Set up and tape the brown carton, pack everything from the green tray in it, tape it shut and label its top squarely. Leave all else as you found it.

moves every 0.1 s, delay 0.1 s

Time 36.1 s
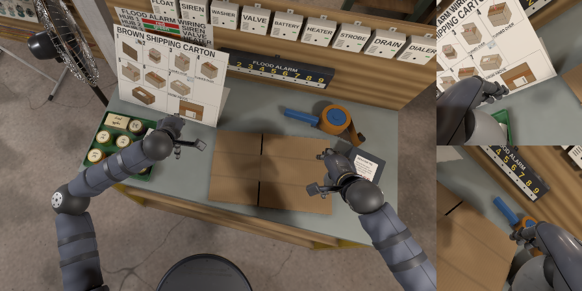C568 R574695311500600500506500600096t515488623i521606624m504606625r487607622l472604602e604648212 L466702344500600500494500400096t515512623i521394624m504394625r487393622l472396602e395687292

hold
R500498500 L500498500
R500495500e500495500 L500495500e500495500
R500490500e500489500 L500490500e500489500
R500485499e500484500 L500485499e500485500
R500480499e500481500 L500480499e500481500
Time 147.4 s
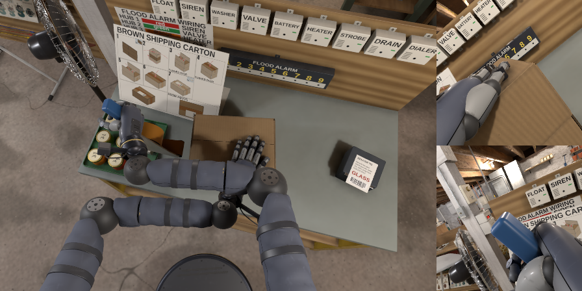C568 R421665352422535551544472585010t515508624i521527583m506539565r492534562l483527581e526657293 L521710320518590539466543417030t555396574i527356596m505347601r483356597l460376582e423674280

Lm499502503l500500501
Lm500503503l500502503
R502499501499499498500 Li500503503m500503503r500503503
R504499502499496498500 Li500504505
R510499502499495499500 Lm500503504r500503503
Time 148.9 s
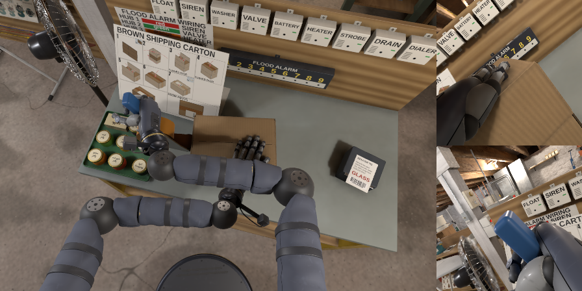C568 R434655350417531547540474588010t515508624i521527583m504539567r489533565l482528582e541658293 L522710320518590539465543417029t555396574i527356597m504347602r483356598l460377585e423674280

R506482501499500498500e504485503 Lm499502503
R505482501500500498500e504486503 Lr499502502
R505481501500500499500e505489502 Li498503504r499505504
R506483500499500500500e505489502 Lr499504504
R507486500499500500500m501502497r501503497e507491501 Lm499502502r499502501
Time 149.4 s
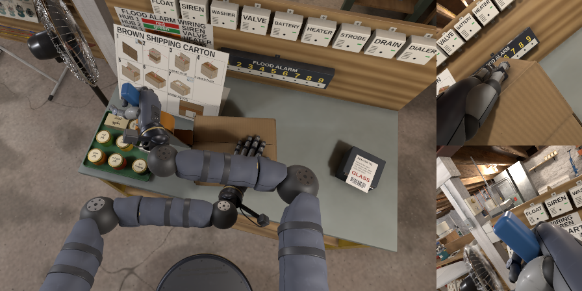C568 R436645351416527547542475588010t515508624i521527583m504539566r489532563l482527581e543654294 L522710320518590539465543417029t555396574i527356597m505347602r482356598l460377585e423674280

R507490500500499500500m503503496r502504498e507494500 Lr499501501
R508495501r503504499e509497499
R508501501500500500500m503502495r503504498e508499499 Li499502503r500502502
R506507500r501503497e507504498
R505509500m501502494r499502495e506504498 Li499502502
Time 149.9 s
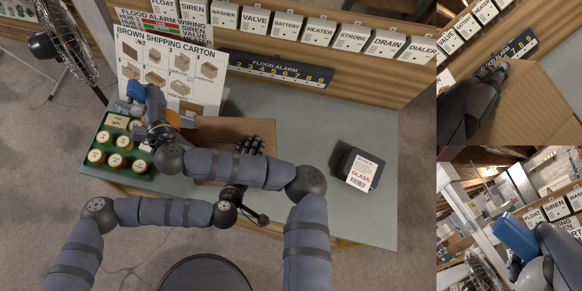C568 R440643350415525547542476588010t515508624i521527583m507539566r493535564l483528581e547653293 L522710320518590539465543417030t555396574i526356597m504346602r482355597l460377585e423674280

R507509500e507503498 Li499503503r499501502
R511507500e511503497
R516504500499500501500e516504495 Li499502502r499502503
R519501500500500503500m498501498r498502496e518504494 Li500503503m499503503
R520500500500500504500m497503497r497502495e519503494 Lr499502502
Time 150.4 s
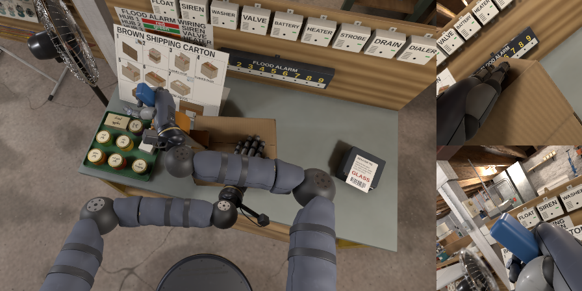C568 R446645350416526547542476588010t515508624i521527583m507539565r492534563l483528581e552654292 L522710320518590539465543417030t555396574i526356597m505346601r482355597l460377585e423674280

R516500500500500504500m497503497r496501494e516505494
R508500500m497503496r497501493e508505496
Rm499502495r498501492e503504498 Lm499503504
Rm501501494r500501492 Lr500502502
Lm498503504
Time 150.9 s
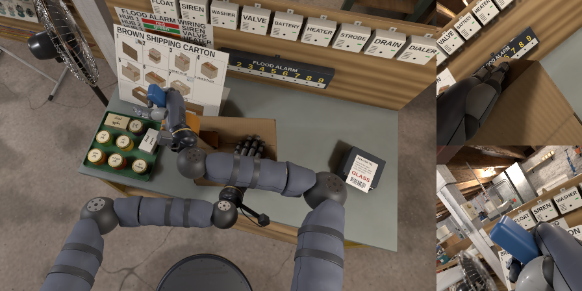C568 R451645349415524547542477588010t515508624i521527583m503540566r489534562l481527581e558655290 L522710320518590539465543417029t555396574i527357597m505346602r482355597l460377585e423674280

R509496500500500506500 L497502499
R524487498501499513500e518524486 L495498494498499501500i500502502m498503503
R535482497501498518500i501500499m502502497r502503497e522539477 L493494490498499502500
R539481496501498519500i501499497m503503496e519545473 L494492488499500502500m499502501
R540483497502499519500i501499496r503504498e514545471 L493493485499502501500i500499500r500499499
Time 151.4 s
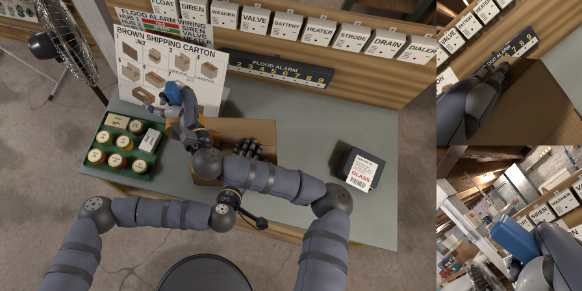C568 R462639348412510546544484588010t515508624i521527583m505539566r491534563l482527581e564663285 L519708316516591538465542416027t555396574i527359599m503349604r482357599l460377585e422674280

R538487498502500519500i501499496r502503496e509544470 L489496479499504501500i500498498m501498498
R536491498502500519500i501500499m500502495r500502495e503541470 L487499475499505501500
R535493498501500519500m499502494r498501493l500500499e500540469 L486501475498505501500i500498497m501498498r500499499
R537496499501500519500e495540468 L490502480498504500500i500498497
R539500499501500519500e490542465 L496504489499502500500
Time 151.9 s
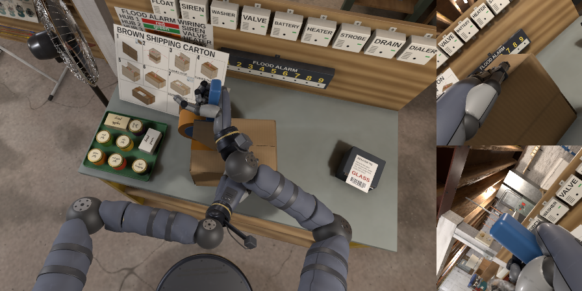C568 R482631347413481545547496588010t515508624i523526580m506539565r491534563l482528581e570683270 L513707304518592535458540418028t555396574i526358599m504347602r482355598l460377585e414674280

R541504500501500519500e485541464 L499506495
R540506500501501520500 L500506497
R531507500501501516500 L500507498i501498497
R514506501 L500509500
R504505502m499502498r499503497 L499508501i501499498
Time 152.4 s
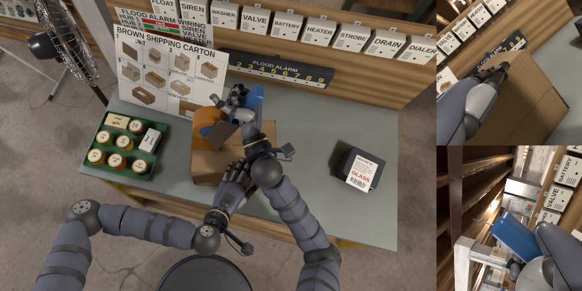C568 R501630345422457545546508588010t515508624i523526580m506539565r491534562l482527580e567698255 L513709302519592535457540419030t555396574i526357597m504346601r482355597l460377585e413676278

R502506503m499503497r498502496 L499507501i502499498m501501502
R508507502500500502500m498503497 Li501500499
R517507502500500503500r497502495 Li501500499m500503504r500502502
R525507501501500503500m499502495r498501494e501509483 Li501501500m500502503r500503503
R529507501501501503500r498501493e504508482 Li501501499
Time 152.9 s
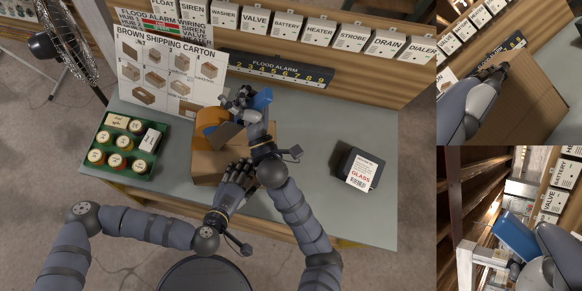C568 R506631345424453544545510589010t515508624i523526580m505540566r490534563l482528581e568699252 L513710302519591536458541419031t555396574i527355595m505345600r483354596l460377585e413677278

R529507501501501503500e512502483 Li501501499m500502502r500503504
R530506501501500502500e517498484 Li501500498m500503503
R530506501500500502500e518497485 Li502500498m500504504
R530507501500500502500e518497485 Li502499496m500504504r500503504
R529507501501500502500e515497485 Lm500503503
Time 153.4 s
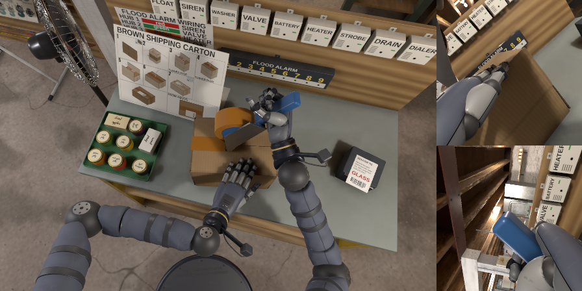C568 R522632344428447545545514588010t515508624i523526580m505539566r490533563l482528581e572701244 L513710302519591537458542420031t555396574i527355596m505346601r483354597l460377585e413677278

R529507501501501501500e515496485 Li501498495m500504504r499502503
R529507501501501501500e517494485 Li499501502m500503502
R530507500501500501500e518493486 Li498502505m500504504r499503503
R530507500501500501500e518492486 Lm500503502
R529507501501501501500e518491486 Lm500504503r500504503
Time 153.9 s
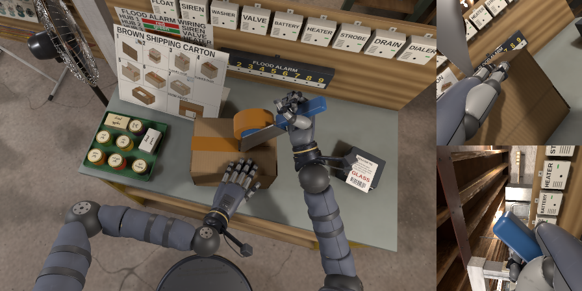C568 R537634343433441544543517589010t515508624i523526580m505539566r490533563l482528581e579699237 L513710302519591537458542420031t555396574i527355595m504346601r482355598l460377585e413677278

R529508501501500501500 Lm500502500r500502502
R529508501501500500500 Li500501501r500502501
R529507501501501500500 Lm500500498r500502501
R529507501501501500500m501502497r501503496 Lm500501499r500502501
R528508501500500501500m502503496r502503496 Li500501501m500502500r500502500
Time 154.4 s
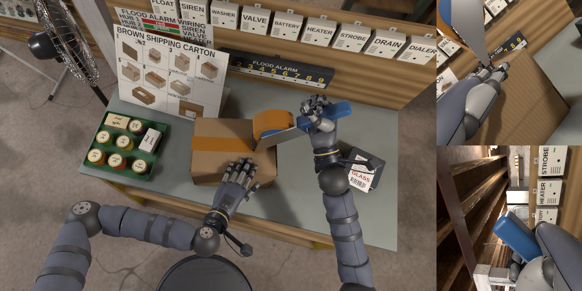C568 R553636343437436544542520588010t515508624i523526580m505539566r490533563l482528581e586695230 L513710302519591537457542420030t555396574i527356596m504346600r482355598l460377585e413677278

R528508500500500501500r502503496 Lm500502500
R529508500501500501500m501502495r501502494 Lm500501501r499501499
R529507500501500501500r499501493 Li500502502m500501502r499502500
R528506500501500501500m498502494r498500492 Lm500501503r499499498
R527507500501501501500 L500504501498500501500i500503503m500502504r500503503
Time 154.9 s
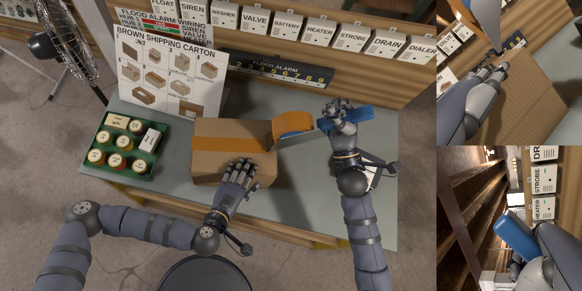C568 R568639342442431544541523589010t515508624i523526580m507539566r492533564l482528581e593690225 L513710302519591536457541419031t555396574i527355594m504346598r482354594l460377585e413677278

R525507500500501502500e510489493 Li500504504
R520505500500500503500e509491495 Lr500502503
R514508501501500503500m500503498r499503497l501500499e505495497 Lm500503504r501502503
R509508501501500504500i500500499m501503497r499504498e499501499 Li500502503l501500501
R500505500500500504500r499504499e494507500 Lm500503505r501502503
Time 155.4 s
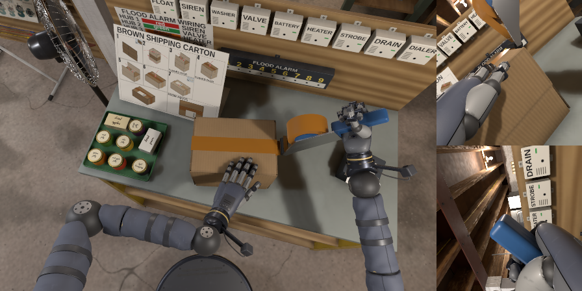C568 R579642342447427544539525589010t515508624i523526580m505539566r490534563l481527580e597686222 L513710302519591537458542420031t555396574i527355595m504345599r482355595l460377585e413677278

R489495500500500504500i501500499m501503496r500503497e489512503 Li500503504r501502504l501501501
R487493501501500504500m501502495r500502496e489512505 Li500505505l500502502
R493502501m501502494r501502494e493508502 Li500505506m500505506
R498512501e495507498 Lm501505506r501503504l499500500
R499515501e493508498 Li500505506m501505506r501503504
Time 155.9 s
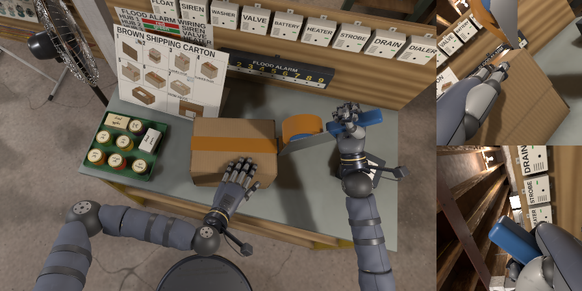C568 R576643342449425543538525589010t515508624i524526579m506540566r491535563l481527580e594689223 L513710302519591537458542420030t555396574i526356596m504345600r482354596l460378586e413677278

R498515501e493508498 Lm501505506l500500499
R498514501m500501498r499502496e493508498
R499515501m499502496r499502495e493508498 Lm501504505
R499515501m499502495r499502494e493508498 Li501505505m501504504r502503503
R495509501499501501500r499501493e494507499 Lm501503504
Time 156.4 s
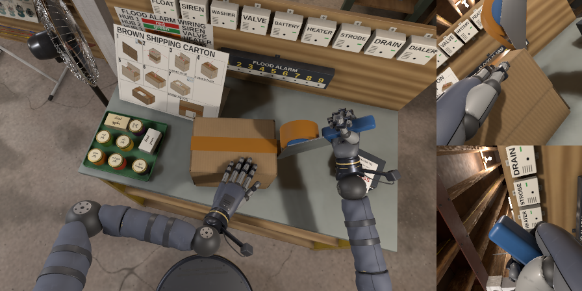C568 R576652342449425543538525589010t515508624i524526579m505539566r490535563l481527580e593690222 L513710302519591538458542420030t555396574i526356597m504346601r482355597l460378585e413677278

R487499501499501497500m501501493r500501492 Lm501504504
R480492501499500494500r501501492 Ll500500501
R479489502499500493500 Lm501505505
R478489502499500493500 Lm501505506
R478491502499500493500 Lm501505505
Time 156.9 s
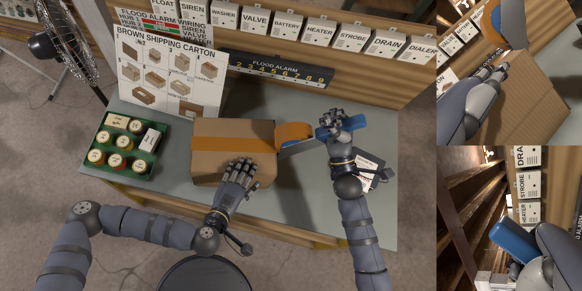C568 R568651343439434544542520588010t515508624i524526579m505539566r491534562l481527579e594690222 L513710302519591538458542420029t555396574i527357597m504347602r482355598l460377585e413677278

R482494501499500495500 Lm501504503
R490497501 Ll500500499
Ri501500498m500503497r500503497 Lm502504503
Rr500503498 Lm502504502
Ri502500497m501503497 Lm502503501
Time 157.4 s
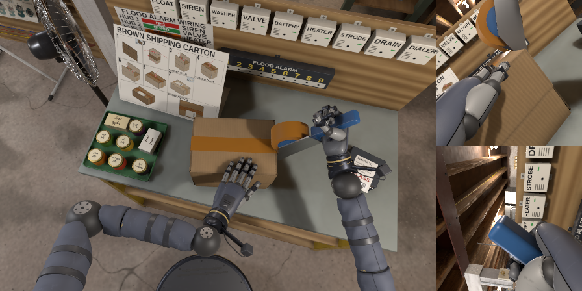C568 R562649343433440544544516589010t515508624i524526578m505539566r491534563l481527580e595688223 L513710302520590538458543420029t555396574i527357597m504347603r482356598l460378585e413677278

R493499501500500502500i502500497 Lm501502500
R484496502500501498500i501500498m501502495r500502495 Lm501504502r501502502
R494496502499501498500m501501493r500501494 Li501504505l500500501
R521499500499500503500 Li501504505
R535491499500500506500 Lm500502502
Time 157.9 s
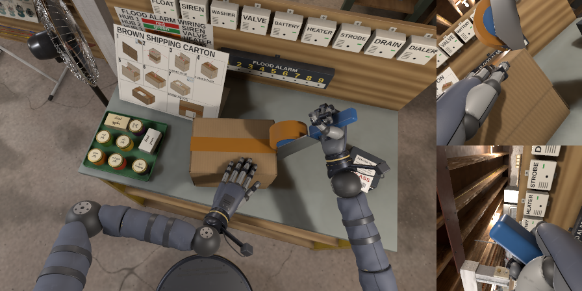C568 R561648343430444544544515589010t515508624i526527575m506539566r491534563l481527580e596687224 L513710302520591537458542420029t555396574i527356596m505347600r483355597l460377585e413677278

R528474499 Lm500503504
R516462500500501503500 Li500504505m499503504
R510460500500501503500 Lm500503505
R509460500500500503500 Li501505505
R512460501 L500505500i501507507m500504505r500503504
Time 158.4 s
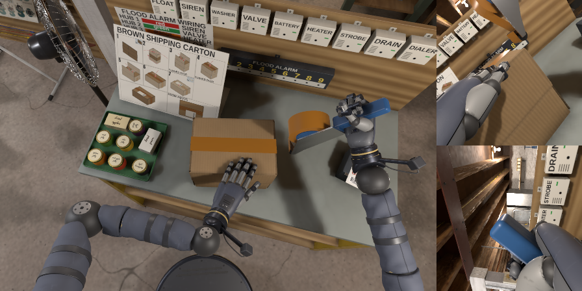C568 R573632342433440544544516588010t515508624i526527575m506539565r491534563l481527579e603676223 L513710302520591537458542420030t555396574i527356597m505346600r483355597l460377586e412677278

R510469500499500502500 Li501506506
R505486500 Li501504504m500504505
Lm500504505
R499500501500500501500 Lm500504505r500502502
hold
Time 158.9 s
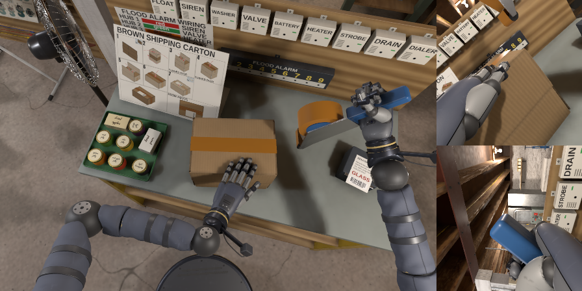C568 R576622342434439544543517588010t515508624i526527575m506539565r491534563l481527579e607669224 L513710302520591537458542420029t555396574i527357597m505347601r482355598l460377586e413677278

R500499501
Lm500504505
L499498502496501502500
L498485505496502503500
L494475514495504504500m499503504l500500499
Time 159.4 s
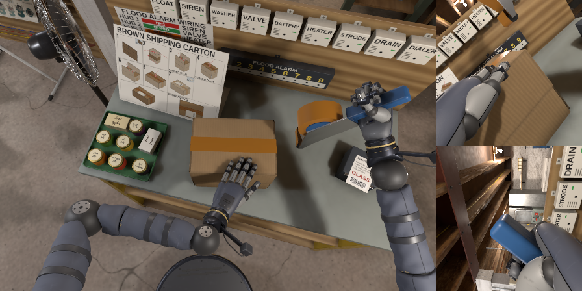C568 R576622342434439544543517589010t515508624i526527575m506539565r491534563l481527579e607669224 L513708302519591536457541419028t555396574i527358599m505348604r482356599l460377586e412676278

L489471525493508504500i500499499m499499499r500499499e482466514
L483472534492511505500i499497497m500497497r500498498e474460513
L478472539491512505500i499497496m500497496e473457510
L475471540490511504500
L473470540490510503500i500499499
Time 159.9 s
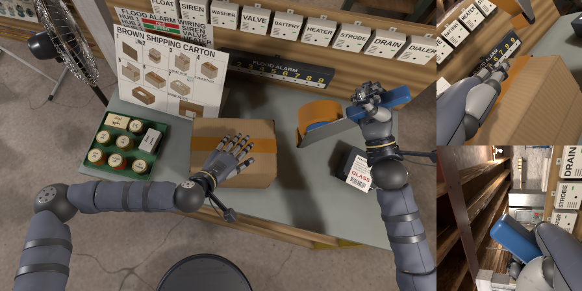C568 R576622342434439544543517589010t515508624i526527575m506539565r491534563l481527579e607669224 L504694318515597520440525424028t555396574i527358598m504348604r482355598l460378585e403659284

R495499500499501501500 L471468538489510502500m500501500
R486499500497502502500 L469465535487510500500m500501500
R475499501495502503500 L466462531486509498500m500497495
R467500502493502504500 L464459527485510497500
R459500502490502505500e466540523 L466456519484511495500
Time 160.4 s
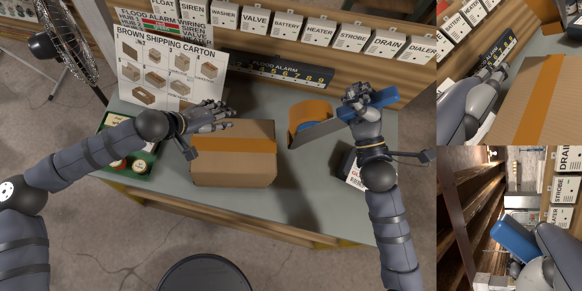C568 R569622343437439549545523586010t515508624i526527575m506539565r491534563l481527579e602677227 L488675337515599494427507432027t555396574i527357597m504351608r482355598l460377585e393642285

R453500501488502505500e462536528 L469454510484512494500
R449498500487500504500e462527533 L473454502484514493500
R445494498486496503500e464517538 L477456495484515492500m500501500
R444488496487491500500e481498537 L484467493488512494500m500497496
R447481494489485495500e504477533 L493485495494505497500
